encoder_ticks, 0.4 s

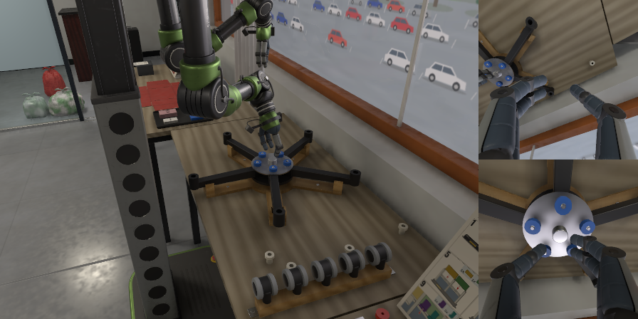R joints -48 -5 89 -32 -100 -48, 356 -14 141, 16 11 -98, -14 99 9, 36, tips 0 -27 145, 12 27 147, -12 26 147. L joints 4 -4 125 -30 -92 -138, 449 299 362, 0 0 -100, 58 81 0, 36, tips 0 27 145, 12 -25 146, -12 -26 146. Torso joints 797. Base. Camera -85 -1026 740, 26 83 -50, 95 -32 -3
1508,1990,3058,1682,911,1507,36,0,-27,145,12,27,147,-12,26,147,2089,2005,3467,1710,996,476,36,0,27,145,12,-25,146,-12,-26,146,797,0,0,2048

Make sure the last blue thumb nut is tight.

1434,1908,3118,1559,1184,1074,36,0,-27,145,12,27,147,-12,26,146,2089,2005,3466,1710,996,476,36,0,27,145,12,-26,146,-12,-26,146,797,0,0,2048
